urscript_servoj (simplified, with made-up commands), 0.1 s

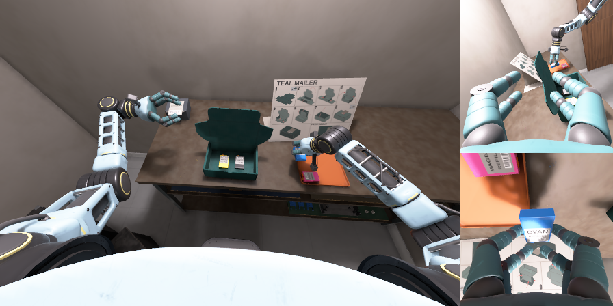R joints 24 53 -37 107 39 -70 -51, 528 -285 900, 46 0 -89, 1 100 1, 39, tips 19 -26 131, 19 29 131, -19 13 128, -19 -14 128. L joints 38 20 13 57 97 -106 -18, 556 230 1074, 10 -99 -4, -90 -7 -43, 48, tips 18 32 130, 19 -32 131, -19 -32 131, -19 32 131. Torso joints 766. Base. Head 4 56. Camera 125 4 1454, 55 3 -83, 6 -100 0
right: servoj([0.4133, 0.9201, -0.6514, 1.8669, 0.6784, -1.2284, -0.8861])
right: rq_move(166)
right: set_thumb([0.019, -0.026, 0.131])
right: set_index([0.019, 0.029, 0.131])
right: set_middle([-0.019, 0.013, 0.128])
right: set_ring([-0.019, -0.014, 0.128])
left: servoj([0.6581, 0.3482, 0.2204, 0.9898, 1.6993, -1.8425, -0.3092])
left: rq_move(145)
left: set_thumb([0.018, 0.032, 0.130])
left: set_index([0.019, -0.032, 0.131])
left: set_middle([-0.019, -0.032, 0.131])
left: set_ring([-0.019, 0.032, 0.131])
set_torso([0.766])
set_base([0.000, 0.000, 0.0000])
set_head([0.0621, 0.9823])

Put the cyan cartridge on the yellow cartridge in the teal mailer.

right: servoj([0.4739, 0.7747, -0.7330, 1.9338, 0.5551, -1.3736, -0.7701])
right: rq_move(200)
right: set_thumb([0.019, -0.017, 0.129])
right: set_index([0.019, 0.013, 0.127])
right: set_ring([-0.019, -0.013, 0.128])
left: set_thumb([0.018, 0.033, 0.130])
left: set_index([0.019, -0.031, 0.131])
left: set_ring([-0.019, 0.033, 0.131])
set_base([0.000, 0.000, -0.0003])
